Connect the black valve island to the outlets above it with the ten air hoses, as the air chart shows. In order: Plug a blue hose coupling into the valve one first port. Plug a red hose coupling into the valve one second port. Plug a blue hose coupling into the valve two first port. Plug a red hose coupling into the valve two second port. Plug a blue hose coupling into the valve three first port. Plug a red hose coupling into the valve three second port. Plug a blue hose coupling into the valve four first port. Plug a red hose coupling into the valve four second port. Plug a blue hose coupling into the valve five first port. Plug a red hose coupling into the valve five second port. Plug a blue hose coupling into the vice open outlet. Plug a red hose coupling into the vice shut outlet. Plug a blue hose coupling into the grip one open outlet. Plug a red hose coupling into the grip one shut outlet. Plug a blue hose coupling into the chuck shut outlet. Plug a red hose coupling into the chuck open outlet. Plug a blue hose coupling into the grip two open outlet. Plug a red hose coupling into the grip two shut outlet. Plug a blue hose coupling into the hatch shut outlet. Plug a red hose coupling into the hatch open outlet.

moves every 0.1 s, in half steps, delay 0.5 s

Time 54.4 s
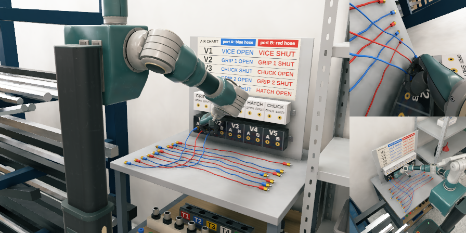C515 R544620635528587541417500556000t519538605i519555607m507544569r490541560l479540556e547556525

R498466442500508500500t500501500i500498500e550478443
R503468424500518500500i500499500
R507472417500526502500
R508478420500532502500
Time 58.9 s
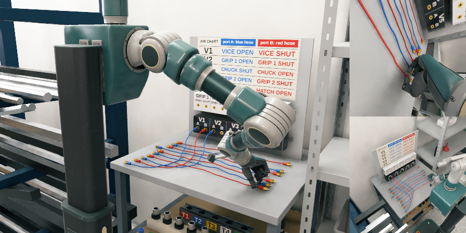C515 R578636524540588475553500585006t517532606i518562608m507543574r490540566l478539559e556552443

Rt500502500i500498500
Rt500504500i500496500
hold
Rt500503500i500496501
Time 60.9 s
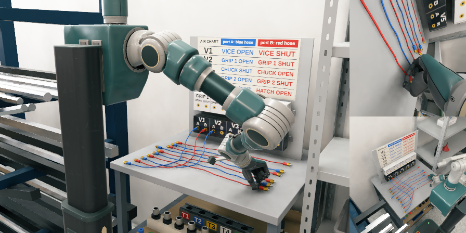C515 R578637524540588475553500585000t518537606i519551607m507543572r490540564l479539558e556553443

Rm500500497r500501497l500500498
R496500499t501514492i502488492m500500497l500501498
R500490502t502520487i504482487m500501498
R502476509500498500500t503522484i505480484r500501499l500501499
R511462523500494498500t502519487i504483487m500501499l500501499
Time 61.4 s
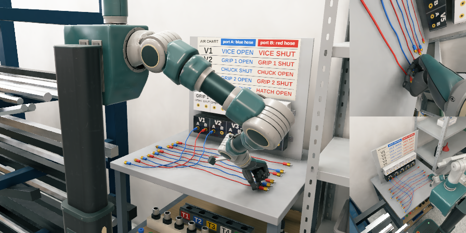C515 R579637524540588475553500585000t518538606i520551607m507543568r490540560l479540554e556553443

R517456537500486500500t501515491i503487491m500501498r500501498l500501498
R523454557500476500500t501512494i502490494
R525456570500468498500r499501499e521482524
R519462577500466498500r499502500e521488530
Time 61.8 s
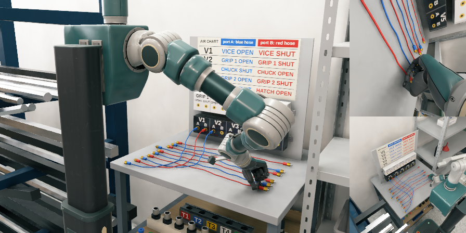C515 R578637524540588475552500585000t518538606i520551607m507544564r490541558l479541552e556553443

R511466577502466499500t501515491i503487490m500500501l500500501
R501472577502464500500t501517489i503485488
R495474575500464500500t502519488i504483487
R489478574500464498500t502521486i504481485
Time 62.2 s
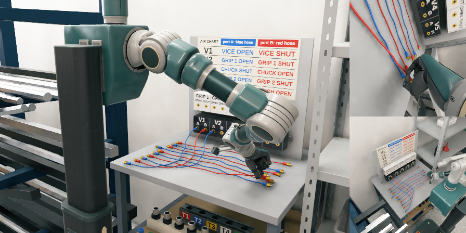C515 R583628532543588480543500590000t518538607i519551608m507545562r490542556l478542550e559550445

R484482572502464499500t503523484i505480483
R476484568502464499500t503524483i505479482
R471486567502464499500
R467488564500466498500
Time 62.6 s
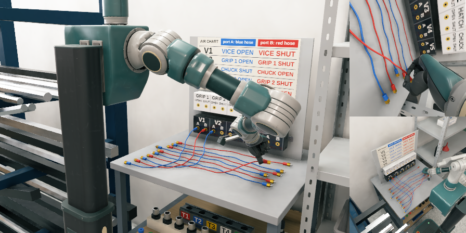C515 R586621550547588492518499598000t518538607i519551608m507545562r490543556l478542551e563549452

R463490563500466500500
R459492562500464500500t503522484i505480483
R456494561502464499500t502518488i504483487m500500499
R454496560502464499500t502520486i504481485
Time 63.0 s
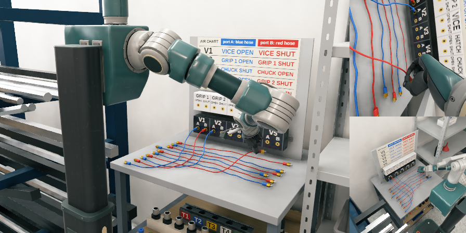C515 R582617568549587507488499599000t518539607i519551608m507545563r490543556l478542551e566549464

R450498559500466500500t503522484i505479483
R447498561500466498500t502521486i504481485e505480567
R445502562500464498500t502520486e500482572
R444506564500464498500t501516490i503485489r500500499l500500499e493488575
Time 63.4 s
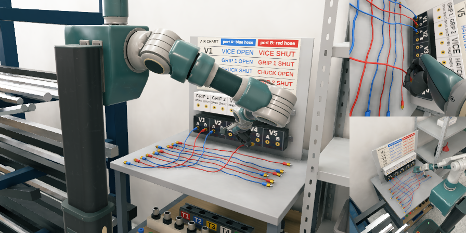C515 R576615581546587518465500594000t518539607i519551608m507545563r490543556l478542551e568548472

R440508567500466500500t501513492i503487491
R440510571500470500500t500512493i502488492
R447512571500476498500l501500500
R463512563500486498500t501515491i503486490m500500501l501500501
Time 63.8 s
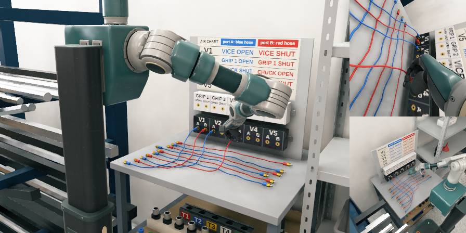C515 R565615595541586530441500581000t518539607i519551608m507545562r490543556l478542551e569546485

R479510550t501517489i503484488
R491504527t502519487i504482486
Ri504483486
R499498498t501516489i503485488
